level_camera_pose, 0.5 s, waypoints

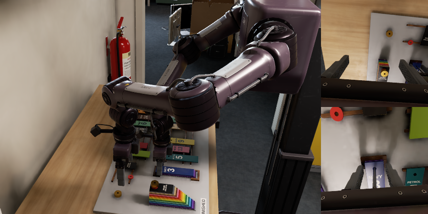R 23 856 994, 0 100 0, 12 0 99, 48. L -93 698 801, 0 100 0, 12 0 99, 110. Base. Camera 1632, 1 50 86, 100 -3 0
R506714499500600500512500599048 L477674450500600500512500599110 B500500500

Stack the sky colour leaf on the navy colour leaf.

R506696501500600500512500599048 L477675450500600500513500599110 B500499500
